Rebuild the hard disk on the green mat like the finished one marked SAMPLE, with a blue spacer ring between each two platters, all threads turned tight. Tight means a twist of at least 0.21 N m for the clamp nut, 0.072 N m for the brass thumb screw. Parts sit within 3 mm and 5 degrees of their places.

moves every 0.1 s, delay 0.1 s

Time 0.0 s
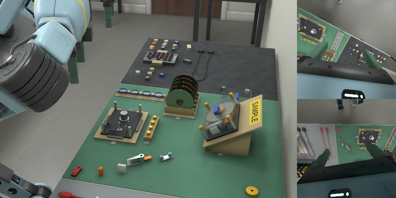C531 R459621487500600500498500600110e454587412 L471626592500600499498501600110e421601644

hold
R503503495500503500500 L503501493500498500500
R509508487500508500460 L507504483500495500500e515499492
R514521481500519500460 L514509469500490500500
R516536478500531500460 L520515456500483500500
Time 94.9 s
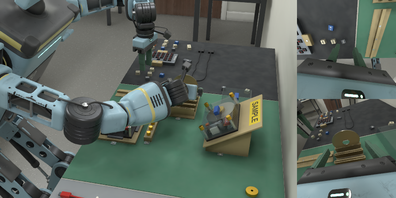C531 R535678567521542588597500477110e462649472 L501678606500600499453499412041e476627679

R502504507
R503506513
R503507515
R503507513
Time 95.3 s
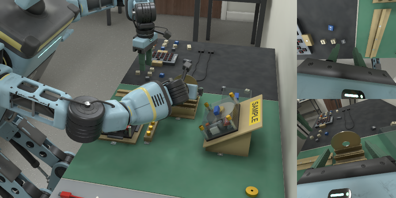C531 R536680571521542588597500477110e463651476 L501678606500600499453499412041e476627679

R502504508
hold
hold
R500500500500500499460
R500500500500500499460
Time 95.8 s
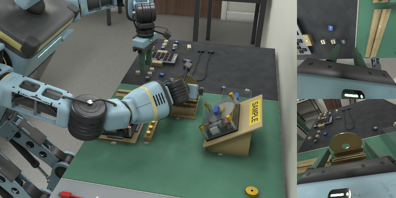C531 R537681573521542588597500477110e464651478 L501678606500600499453499412041e476627679

R500500500500500500460
R500500500500500500490
R500500500500500500490
R500500500500500500490
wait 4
R500490500
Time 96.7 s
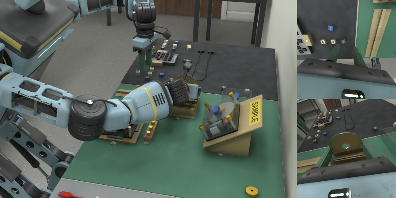C531 R537682573521542588597499477093e464651478 L501678606500600499453499412041e476627679

R500480500e502485496
R500474500e503481496
R500470500e503481496
R500463500e503478496
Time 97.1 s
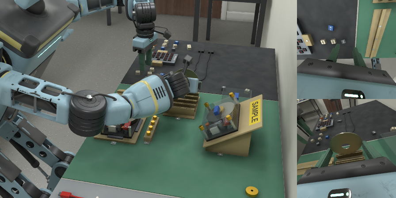C531 R537673573521542588597499477093e465644477 L501678606500600499453499412041e476627679

R500459500e502476496
R499469500e502481498
R499484500e501490499
Re501497500
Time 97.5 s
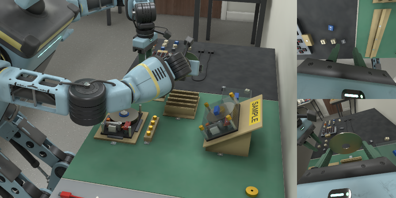C531 R537658573521542588597499477093e465636475 L501678606500600499453499412041e476627679

R501498500501500500500
hold
hold
B501500500
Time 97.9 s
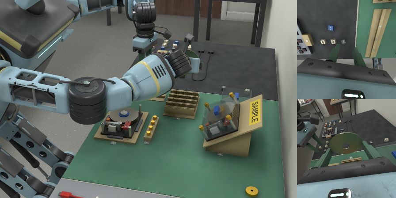C531 R537657573521542588597500477093e465636475 L501678606500600499453499412041e476627679

B509499500
B522498500
B537498500
B549497500
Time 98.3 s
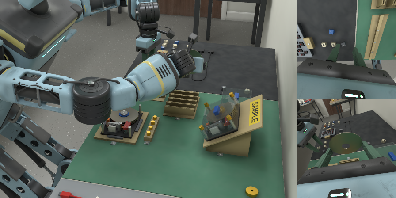C531 R544657571522542588597499477093e474636473 L508678603501600499453500412041e484627677

B555496500
B554496500
B548497500
B537498500
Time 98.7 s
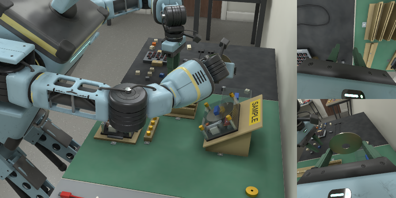C531 R568658564521542588597500477093e496636466 L532679596500600499453499412041e507627670

B524499500
hold
hold
R495498500 B500500500
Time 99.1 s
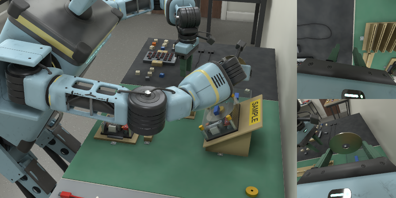C531 R574657562521542588597500477093e502636464 L537678595500600499453499412041e513627668

R489501497497500501500
R481504493493500502500
R463504491487500503500
R448505488481499504500
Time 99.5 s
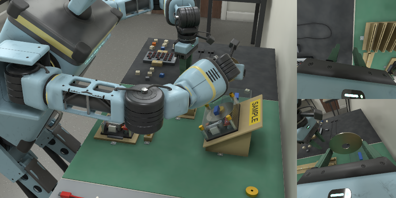C531 R564658560520551583597499477093e500628457 L538679594500600499453499412041e513627668

R443508485475499506500
R442511483471500508500e486431502
R440512481468500509500e486433515
R440511480466500509500e486440525
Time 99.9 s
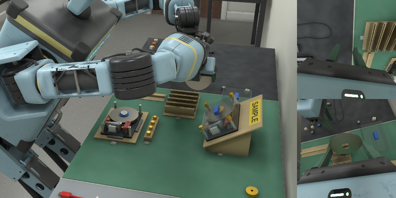C531 R539663552514582556597500477093e494601456 L538679594500600499453499412041e513627668

R441510479465500508500e489452532
R441511479464499509500e497473531
R440511479465499509500e507495528
R441510480467500508500e512506528
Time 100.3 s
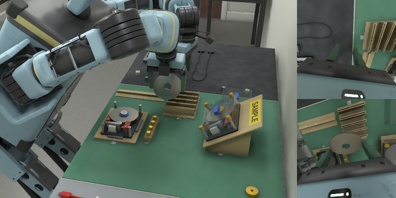C531 R513667543503600508597499477093e492588468 L538678594500600499453499412041e513627668

R442512481470500508500e512508532
R444513483473500507500e512510534
R450516486477499506500
R461518489483499505500
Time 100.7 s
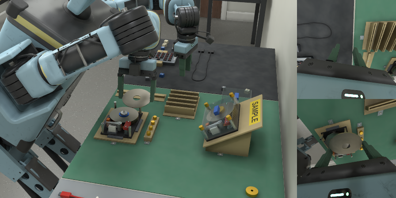C531 R489674535494595468597499478093e497591482 L538678594500600499453499412041e513627668

R476519493490500503500
R490517498496500502500
R498510500499500501500
R500503500
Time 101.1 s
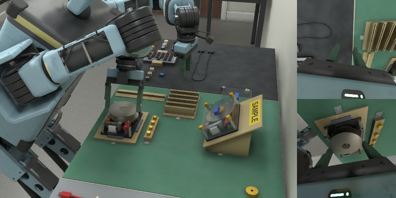C531 R483681533491591459597499478093e498594488 L538678594500600499453499412041e513627668

hold
hold
hold
R501501500
R501502499
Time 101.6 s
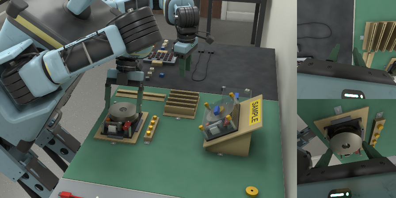C531 R483681533491591459597499478093e499594488 L538678594500600499453499412041e513627668

R500503499501500500500
R500503500
R500504500
R500505500
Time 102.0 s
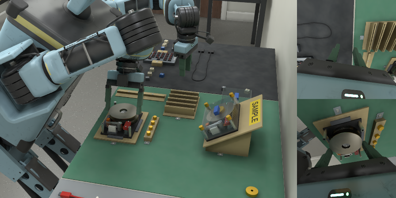C531 R483682533491591460597499478093e499595488 L538678594500600499453499412041e513627668

R500505500
R500504500
hold
hold
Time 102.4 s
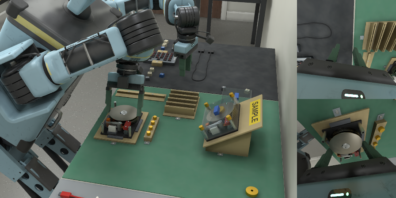C531 R484684533492591460597499478093e499596488 L538679594500600499453499412041e513627668

hold
R499500501500500500517 L508499492500505500500
L519497483500511500494
L530494473500522500500
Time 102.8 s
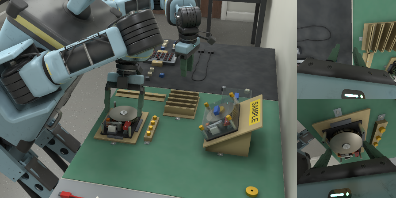C531 R483684533492591460597499478110e499596489 L542678591500600499446499416035e516627664

R501499499 L539490465500533500500
R500491499 L543488461500541500500
R501482499 L544488459500546499500e524491451
R506478495 L543490460500546499500
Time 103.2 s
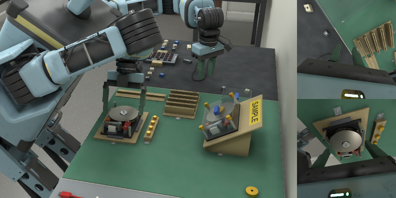C531 R483680533492591460597499478110e498594487 L560674575499600499408499460035e528625645

R512479488501500500500 L543493461499544499500
R525484477503500499500 L539500465499536499500
R536489466504500499460e490496455 L532508471500526499500
R542493460504500499460e488500451 L520514482500517499500
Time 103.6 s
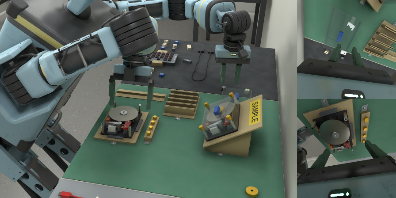C531 R494672523492593463597499478103e495591472 L576674560499600499401499514035e534624624

R544496459505500499460e487505453 L509516493500509499500
R544498460506500499460 L503511499
R544499460506500498472
R543501459506500498500
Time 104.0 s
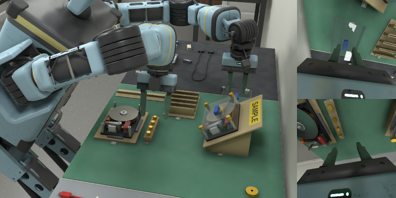C531 R514671505494596472597500478046e489595453 L579678558500600499402500522035e534627621

R544502459507500498500e488513470 L500501500500500500500
R544504460507500498500e490513476
R545504460507500497500e492516479
R544505460507500498500e495515485
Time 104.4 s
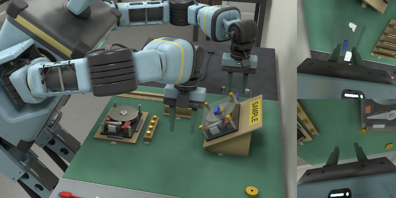C531 R533672487496598483597500477046e485601441 L579679558500600499402500522035e534627621

R544506460506500498500
R544507461506500498500
R545508461506500498500
R545510460506500497500
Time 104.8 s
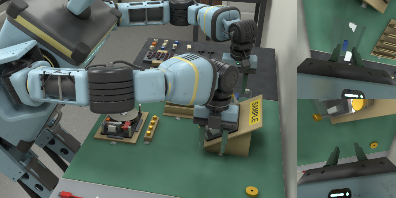C531 R553675469498600492597500477046e486609438 L579679558500600499402500522035e534627621

R543512462505500497500
R539515466504500498500
R533517473503499499500
R522517483502499499500
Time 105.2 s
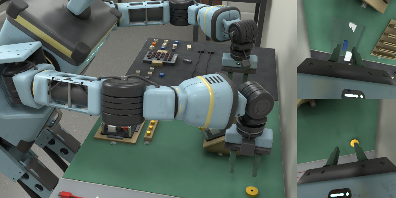C531 R570681454500600499597500478046e493620445 L579679558500600499402500522035e534627621

R511516493
R504510499 L500499500
hold
hold
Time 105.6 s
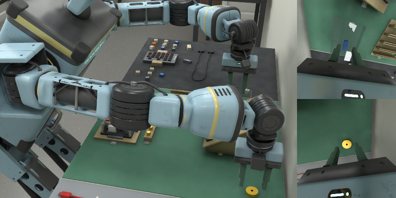C531 R572686451500600500598500478046e495623448 L579678558500600499402500522035e534627621

hold
hold
hold
R500506500 L501506500
R500512500500501500500 L502513500
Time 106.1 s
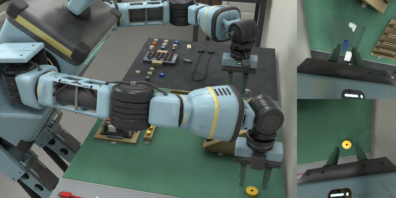C531 R572687452501600500598499478046e495624448 L579679558500600499402500522035e534627621

R500514500 L502515500
R501511500 L501512500
R500507500 L500506500
hold
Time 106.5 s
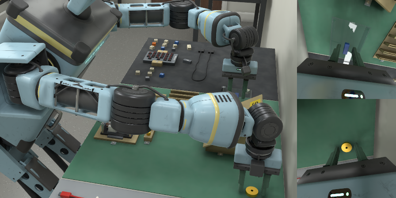C531 R573691452500600500597499477046e496626448 L579684558500600499402500522035e534630621

hold
R500500500500500500460 L500500500500501500465
R500500500500500500460
R500500500500500500460
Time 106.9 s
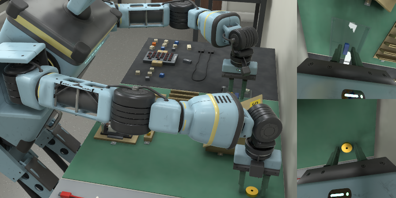C531 R572691452501600500597499477032e496626448 L579684558500600499403500522014e534630621

R500500500500500500468
hold
hold
R500494500 L500492500
R500489500 L500482500
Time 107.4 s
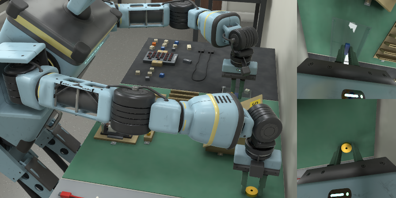C531 R572691452500600500597499477031e496626448 L579683558500600499403500522013e534629621

R500487500 L500472500
R500490501 L500466500
R500494500 L500464500
R500498500 L500466500
